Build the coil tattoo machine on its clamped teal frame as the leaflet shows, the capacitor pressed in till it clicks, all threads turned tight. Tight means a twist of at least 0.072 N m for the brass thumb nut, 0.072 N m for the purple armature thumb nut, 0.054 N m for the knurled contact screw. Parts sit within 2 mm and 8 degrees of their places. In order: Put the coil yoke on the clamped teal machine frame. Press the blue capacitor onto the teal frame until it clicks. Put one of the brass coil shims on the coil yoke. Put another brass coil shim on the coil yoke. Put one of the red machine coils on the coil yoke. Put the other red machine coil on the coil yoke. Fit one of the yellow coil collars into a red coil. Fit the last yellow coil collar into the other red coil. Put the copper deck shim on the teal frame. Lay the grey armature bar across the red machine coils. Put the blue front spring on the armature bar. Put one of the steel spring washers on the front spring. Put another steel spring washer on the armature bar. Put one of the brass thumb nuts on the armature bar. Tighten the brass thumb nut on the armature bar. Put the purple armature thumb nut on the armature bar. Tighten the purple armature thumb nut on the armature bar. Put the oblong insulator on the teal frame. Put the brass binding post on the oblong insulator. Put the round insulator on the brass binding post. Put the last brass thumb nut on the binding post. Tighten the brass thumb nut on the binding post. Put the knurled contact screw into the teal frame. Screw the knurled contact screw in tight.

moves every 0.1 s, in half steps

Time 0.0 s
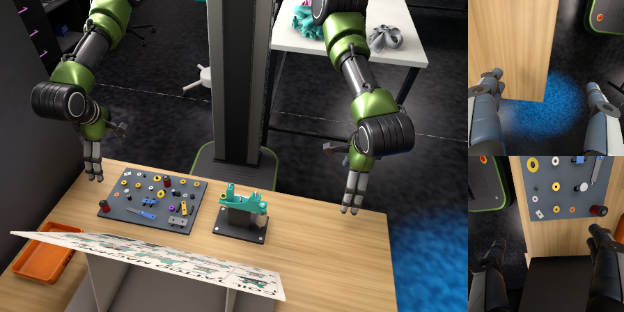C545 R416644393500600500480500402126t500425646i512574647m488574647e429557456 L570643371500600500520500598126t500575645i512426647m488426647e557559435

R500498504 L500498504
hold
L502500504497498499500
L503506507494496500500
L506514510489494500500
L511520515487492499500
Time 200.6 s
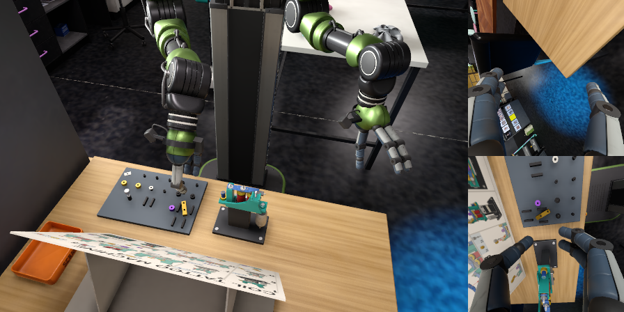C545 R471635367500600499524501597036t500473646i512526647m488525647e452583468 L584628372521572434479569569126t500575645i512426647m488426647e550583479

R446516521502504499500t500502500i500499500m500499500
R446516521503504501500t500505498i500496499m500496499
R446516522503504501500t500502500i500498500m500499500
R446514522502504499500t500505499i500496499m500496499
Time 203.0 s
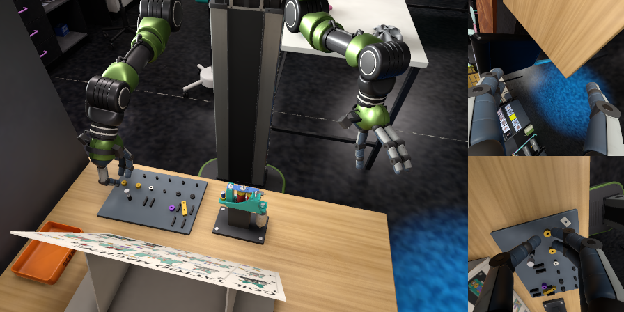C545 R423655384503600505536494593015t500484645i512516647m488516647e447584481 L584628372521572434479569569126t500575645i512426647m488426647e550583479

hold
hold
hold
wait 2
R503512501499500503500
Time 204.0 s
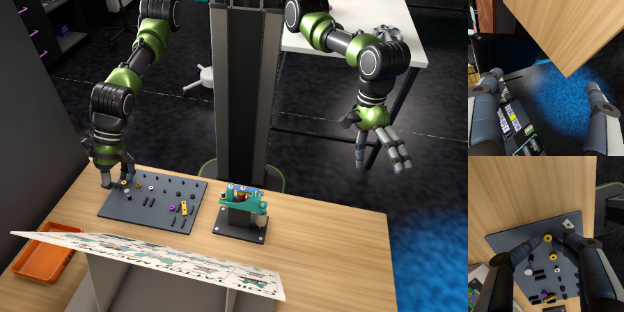C545 R423659384502600504537495593015t500484645i512516647m488516647e446584481 L584628372521572434479569569126t500575645i512426647m488426647e550583479

hold
hold
Rt500503500i500495500m500496500
Rt500504500m500495500
Ri500494500m500495500
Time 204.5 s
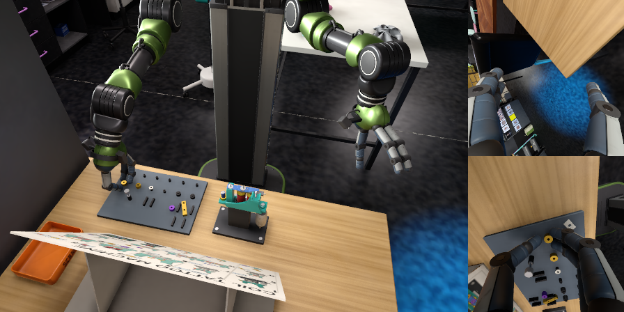C545 R423660384501600504537496593011t500485645i512513647m488513647e446584481 L584628372521572434479569569126t500575645i512426647m488426647e550583479

Rt500505500i500494500m500495500
Rt500505500i500494500m500495500
Rt500503500i500499500m500495500
Rt500502499i500498499m500499499
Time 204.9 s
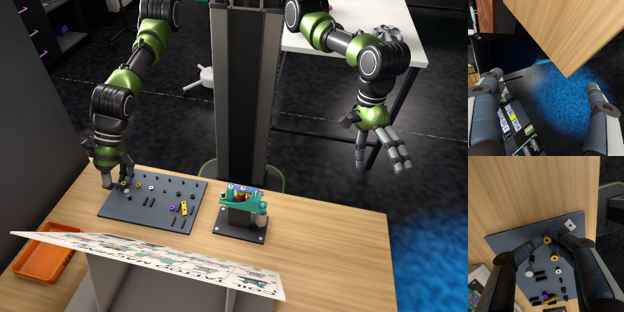C545 R423660384501600504537496593005t500487646i512509648m488509647e446584481 L584628372521572434479569569126t500575645i512426647m488426647e550583479

Rt500505498i500496498m500497498
hold
Rt500506498
Rm500497499
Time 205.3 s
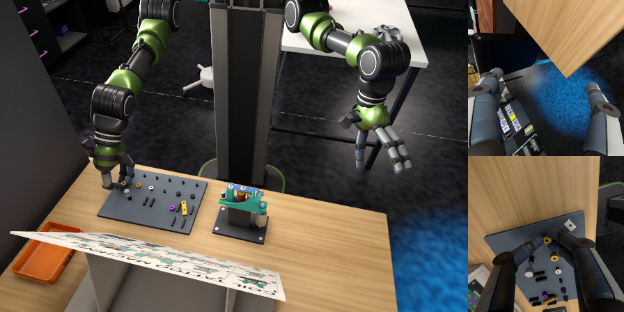C545 R423660384501600504537496593004t500488646i512507647m488509646e446584481 L584628372521572434479569569126t500575645i512426647m488426647e550583479

hold
hold
Rt500502499i500499499m500498499
Rt500499500i500501500m500499500
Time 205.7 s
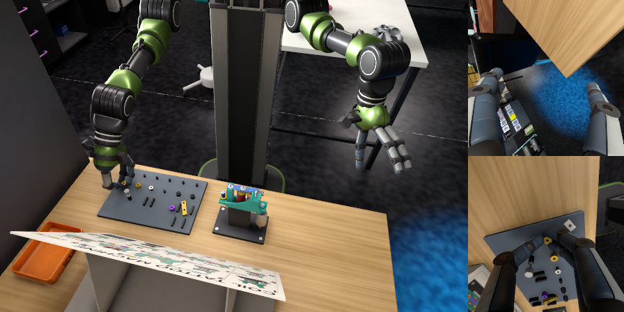C545 R423660384501600504537496593003t500488645i512507646m488510647e446584481 L584628372521572434479569569126t500575645i512426647m488426647e550583479

Rt500498500i500502500m500501500
Rt500497500i500503500m500503500
Rt500496500i500504500m500504499
Ri500503500
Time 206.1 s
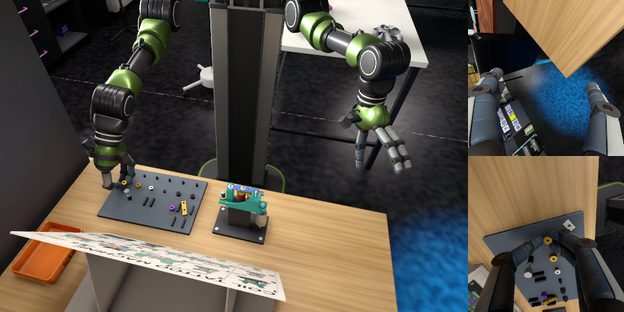C545 R423661384502600504537496593007t500487645i512510646m488512647e446584481 L584628372521572434479569569126t500575645i512426647m488426647e550583479

Rt500496501m500502500
hold
Rt500496501
Rt500495501
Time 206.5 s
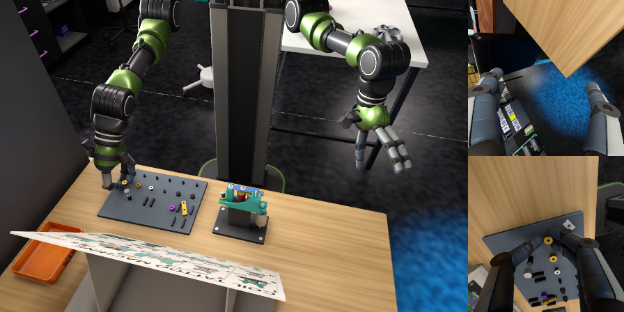C545 R423661384502600504537495593010t500486645i512511646m488514647e446584481 L584628372521572434479569569126t500575645i512426647m488426647e550583479

Rt500495502
hold
Rt500496502
hold
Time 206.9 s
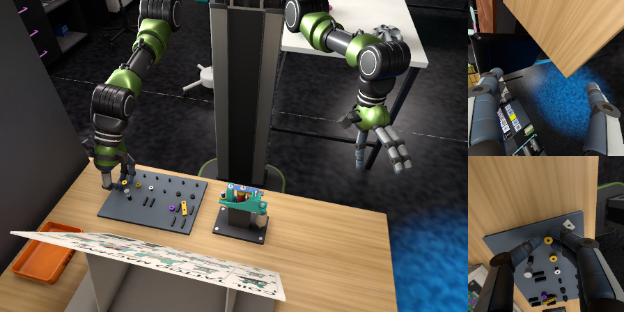C545 R423660384502600504537496593012t500484645i512512646m488514647e446584481 L584628372521572434479570569126t500575645i512426647m488426647e550583479

hold
Rt500496501
Rt500495501
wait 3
R503502501t500496502
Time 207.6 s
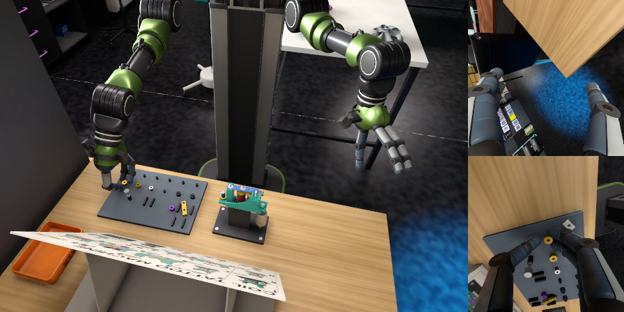C545 R423660384502600504537496593013t500483645i512512646m488514647e446584481 L584628372521572434479569569126t500575645i512426647m488426647e550583479

R504504500t500501501i500496500m500496500
Rt500504500i500495500m500495500
Rt500505500m500495500
R503504503502500499500t500505500i500495500m500495500
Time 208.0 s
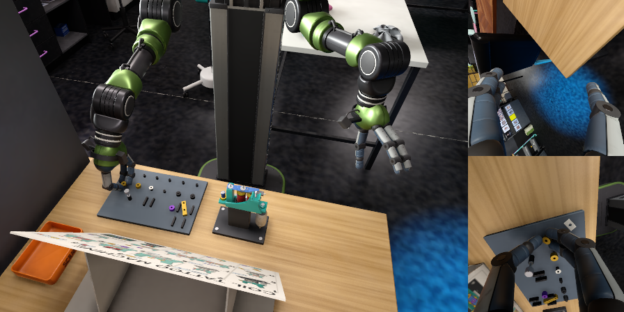C545 R423660384501600504537496593006t500486646i512508647m488510647e446584480 L584628372521572434479570569126t500575645i512426647m488426647e550583479

Rt500505500m500501500
Rt500502499i500498499m500498499
Rt500504497i500498498m500496498
Ri500498498
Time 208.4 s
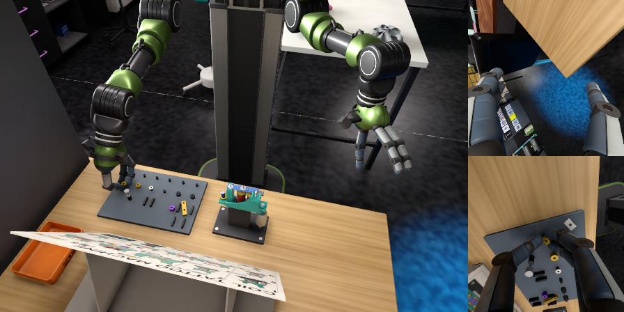C545 R424660384501600504537496593004t500487645i512506646m488509646e446584480 L584628372521572434479569569126t500575645i512426647m488426647e550583479

Rt500506498i500497499m500495499
hold
hold
hold
hold
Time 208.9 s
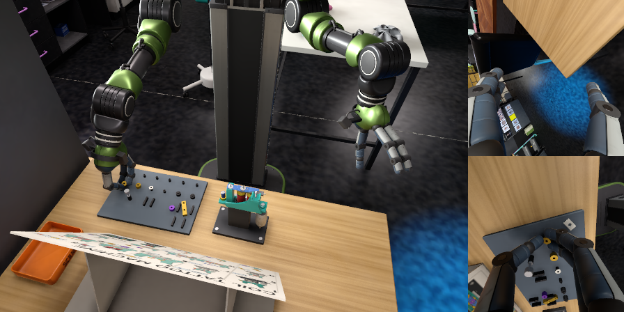C545 R424660384501600504537495593003t500488645i512506646m488509647e446584480 L584628372521572434479569569126t500575645i512426647m488426647e550583479

Rt500502499i500499499m500498499
Rt500500499i500501500m500499500
Rt500498500i500502500m500502500
Rt500497500i500503500m500503500
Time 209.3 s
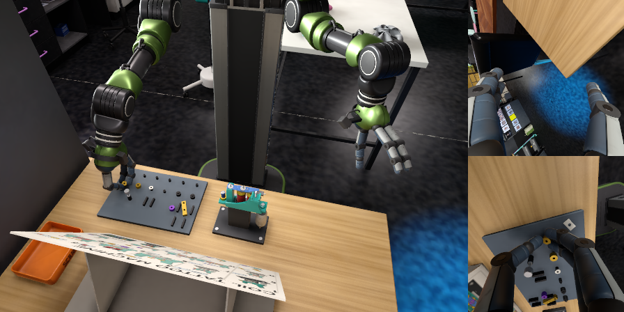C545 R424661384501600505537495593005t500487645i512507646m488510647e446584480 L584628372521572434479569569126t500575645i512426647m488426647e550583479

Rt500496500i500504500m500504500
hold
Rt500496501m500503500
Ri500502500m500504500
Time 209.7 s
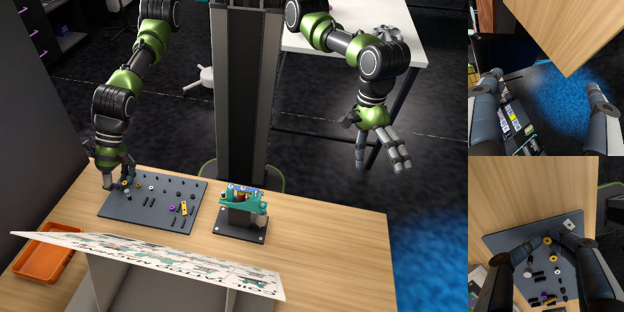C545 R424661384501600505537495593009t500485644i512510646m488512647e446584480 L584628372521572434479569569126t500575645i512426647m488426647e550583479

Rt500496502m500504501
Rm500502501
Rt500495502i500499500m500499500
Ri500499500m500499500
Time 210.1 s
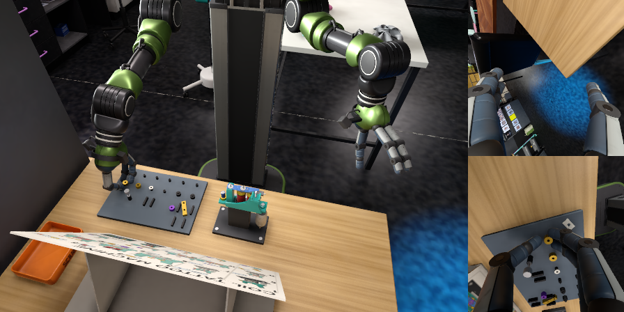C545 R424661384501600505537495593011t500485644i512511646m488514647e446584480 L584628372521572434479570569126t500575645i512426647m488426647e550583479

Rt500495502
Rt500494502
hold
hold
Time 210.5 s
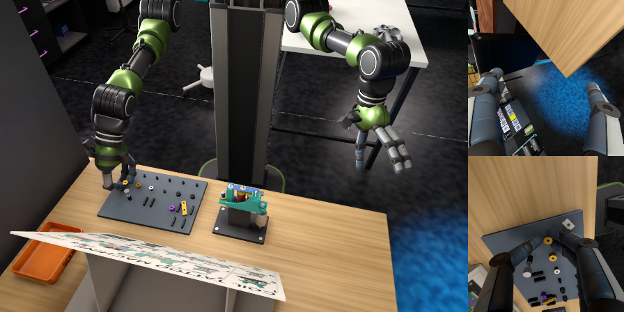C545 R424661384501600505537495593011t500485645i512510646m488514647e446584480 L584628372521572434479570569126t500575645i512426647m488426647e550583479

R501504502t500493502
R501506502
hold
Rt500493502
R501506502
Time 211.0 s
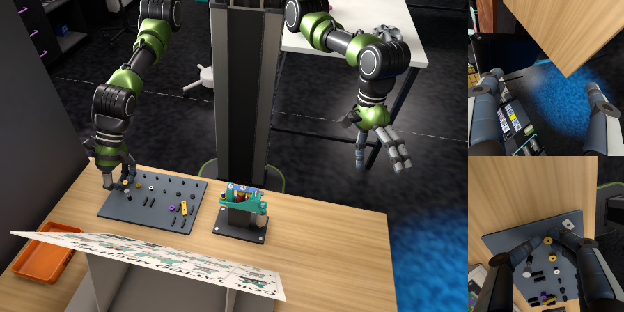C545 R424661385501600504537495593011t500484645i512510646m488514647e446584481 L584628372521572434479570569126t500575645i512426647m488426647e550583479

Rt500492502
hold
hold
Rt500492503
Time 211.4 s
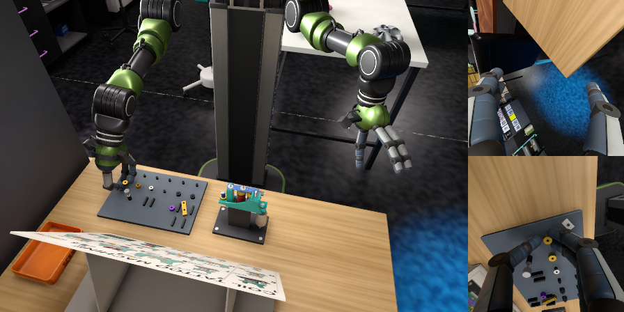C545 R424661385501600504537495593011t500484644i512510646m488514647e446584481 L584628372521572434479570569126t500575645i512426647m488426647e550583479

hold
hold
R501504502t500491503
R503502501
R503500501
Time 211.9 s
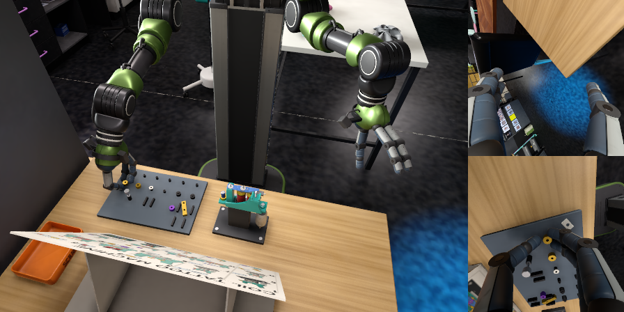C545 R424660385501600504537495593012t500483645i512510646m488514647e447584481 L584628372521572434479570569126t500575645i512426647m488426647e550583479

R502498499
hold
hold
Rt500496501
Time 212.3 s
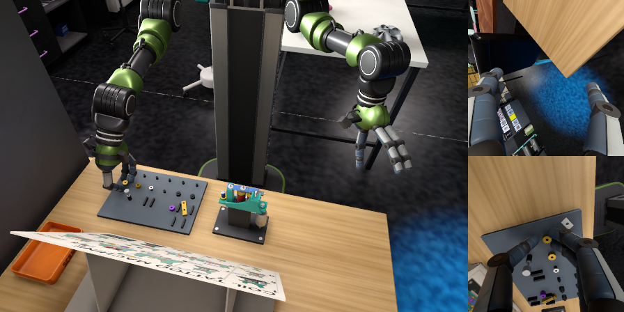C545 R424660385501600505537495593016t500479646i512510646m488514647e447584481 L584628372521572434479569569126t500575645i512426647m488426647e550583479

Rt500497500
Rt500498500
Rt500499500
hold
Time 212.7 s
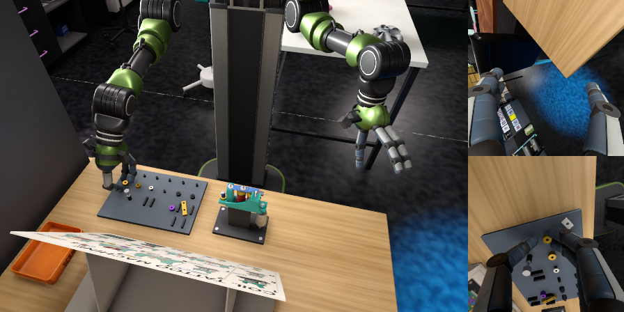C545 R424660385501600505537495593016t500479646i512510646m488514647e447584481 L584628372521572434479569569126t500575645i512426647m488426647e550583479

R501500502t500501500
hold
Rt500502500
hold
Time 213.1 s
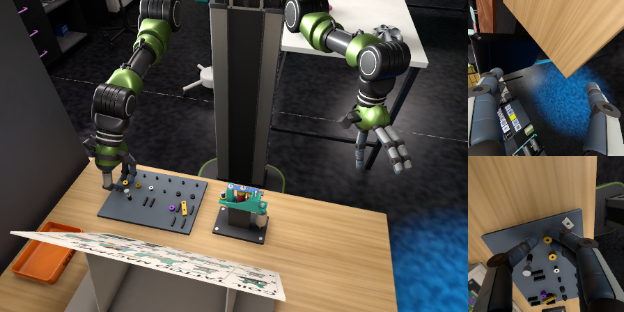C545 R424660384501600505537495593015t500480646i512510646m488514647e447584481 L584628372521572434479569569126t500575645i512426647m488426647e550583479

Rt500503499
hold
Rt500503499
R501500502
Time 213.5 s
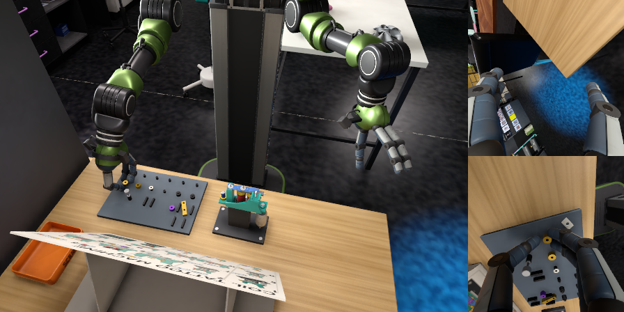C545 R424660385502600505537495593012t500483645i512510646m488514647e447584481 L584628372521572434479569569126t500575645i512426647m488426647e550583479

Rt500503500
R501500502
hold
hold
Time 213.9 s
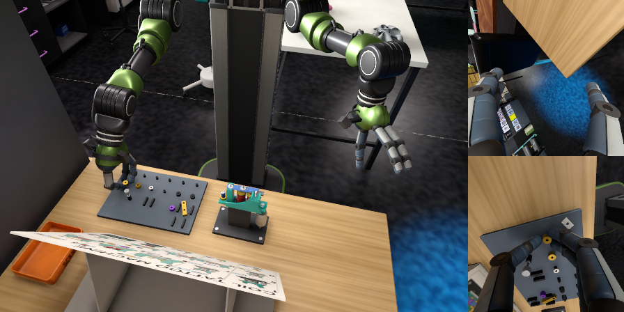C545 R424660385502600505537495593010t500485645i512510646m488514647e447584481 L584628372521572434479569569126t500575645i512426647m488426647e550583479

hold
Rt500501500
R499498503t500504501i500497501m500495500
Ri500496501m500494500
Rt500505500i500496500
Rt500502499i500499499m500498499
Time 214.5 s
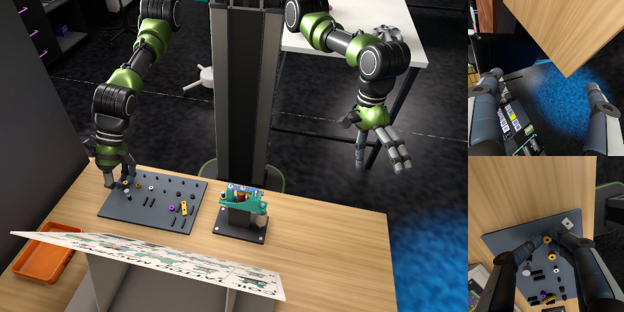C545 R424660385502600505537495593005t500487646i512508647m488510648e447584481 L584628372521572434479569569126t500575645i512426647m488426647e550583479

Rt500505497i500497498m500497498
Rt500506497m500496498
Ri500496499
R501498502
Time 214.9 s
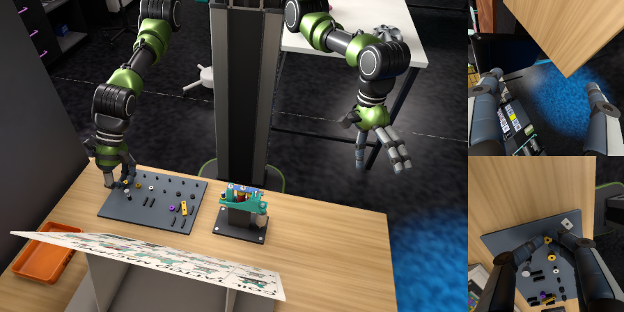C545 R424660385502600505537495593003t500489645i512508647m488510647e447584481 L584628372521572434479569569126t500575645i512426647m488426647e550583479

Rt500504499
hold
hold
hold
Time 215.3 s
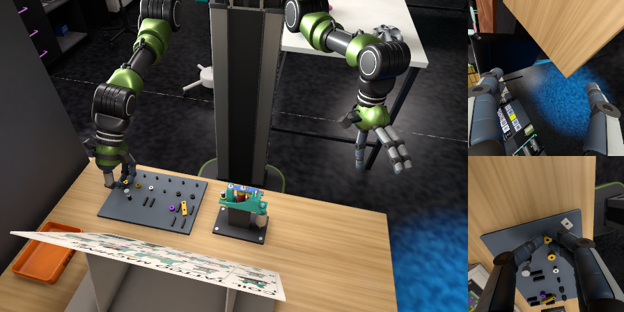C545 R424660385502600505537495593004t500489645i512508647m488510647e447584481 L584628372521572434479569569126t500575645i512426647m488426647e550583479

hold
R500498500
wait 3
R501494502
R503486501
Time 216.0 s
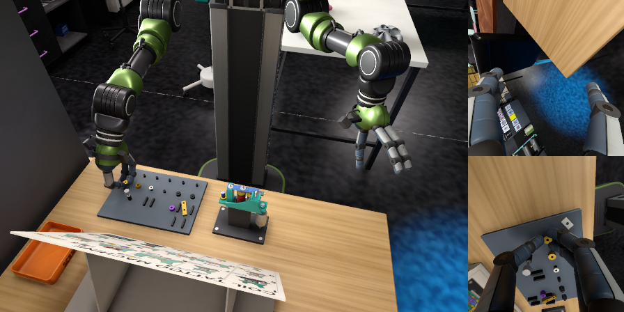C545 R424660385502600505537495593004t500489645i512508647m488510647e447584481 L584628372521572434479569569126t500575645i512426647m488426647e550583479

R517470495500496500500
R538454488500492500500
R572442474500486500500
R601438462501480497500
